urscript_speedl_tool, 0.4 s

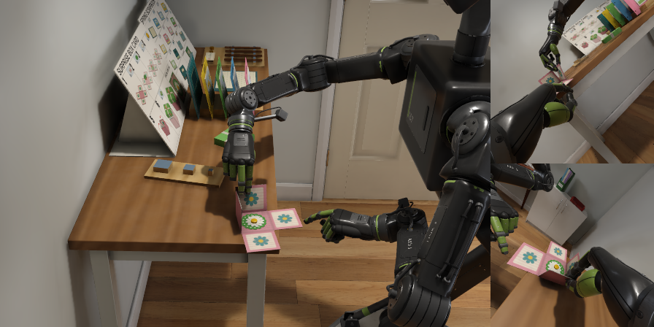R 12 764 1133, -1 97 -25, -1 -25 -97, 0, tips 14 39 124, 23 48 125, 6 52 125, -10 42 56, -22 42 51. L 213 871 1075, -49 85 19, 79 53 -31, 0, tips 33 -78 95, 29 -109 122, 5 -40 64, -10 -38 58, -22 -37 55. Base. Camera 1626, 1 52 85, 100 -2 0

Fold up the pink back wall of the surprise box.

speedl(in_tool([-0.001, -0.003, 0.000, -0.03, 0.00, 0.00]), a=5) # right
rq_move(255) # right
set_thumb([0.000, 0.000, 0.000]) # right
set_index([0.002, 0.005, 0.003]) # right
set_middle([0.000, 0.000, 0.000]) # right
set_ring([0.001, 0.004, -0.002]) # right
set_little([0.000, 0.000, 0.000]) # right
speedl(in_tool([0.000, 0.000, 0.000, 0.00, 0.00, 0.00]), a=5) # left
rq_move(255) # left
set_thumb([0.000, 0.000, 0.000]) # left
set_index([0.000, 0.000, 0.000]) # left
set_middle([0.000, 0.000, 0.000]) # left
set_ring([0.000, 0.000, 0.000]) # left
set_little([0.000, 0.000, 0.000]) # left
set_base([0.000, 0.000, 0.000])
